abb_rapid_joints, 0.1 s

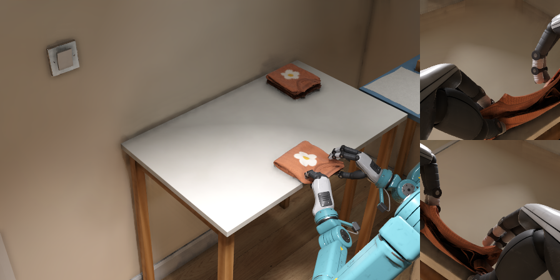R joints 63 35 -107 103 -78 -75 127, 531 -53 13, 87 39 -31, 30 10 95, 43, tips 15 16 125, 21 74 125, 4 73 126. L joints 30 35 -62 104 -102 -42 131, 531 55 18, 84 -45 -31, -29 11 -95, 1, tips 15 -35 125, 19 -54 126, 3 -50 127. Torso joints 180. Base. Camera -210 1088 1097, 61 -52 -60, -65 -76 0
T_ROB_R: MoveAbsJ [62.6,35.1,-106.6,103.4,-77.8,-75.3,126.7], vmax, fine, tool0;
T_ROB_R: g_MoveTo 43.3;
T_ROB_R: Set_thumb [15.2,15.5,124.7];
T_ROB_R: Set_index [21.5,74.2,125.4];
T_ROB_R: Set_middle [4.4,73.4,125.8];
T_ROB_L: MoveAbsJ [30.0,34.9,-62.4,104.2,-101.6,-42.3,130.7], vmax, fine, tool0;
T_ROB_L: g_MoveTo 1.3;
T_ROB_L: Set_thumb [14.7,-35.3,125.3];
T_ROB_L: Set_index [19.4,-53.6,125.9];
T_ROB_L: Set_middle [2.9,-49.5,127.1];
Set_torso [179.9];
Set_base [0.0,0.0,0.0];

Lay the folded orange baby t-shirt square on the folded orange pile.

T_ROB_R: MoveAbsJ [62.6,35.3,-106.6,103.7,-77.8,-75.3,126.6], vmax, fine, tool0;
T_ROB_R: g_MoveTo 34.7;
T_ROB_R: Set_thumb [15.2,20.0,124.7];
T_ROB_R: Set_index [21.5,69.2,125.4];
T_ROB_R: Set_middle [4.4,67.4,125.8];
T_ROB_L: g_MoveTo 0.0;
T_ROB_L: Set_thumb [17.3,-59.2,116.6];
T_ROB_L: Set_index [19.5,-39.5,120.1];
T_ROB_L: Set_middle [4.6,-39.8,122.0];
Set_base [0.1,-0.2,0.0];
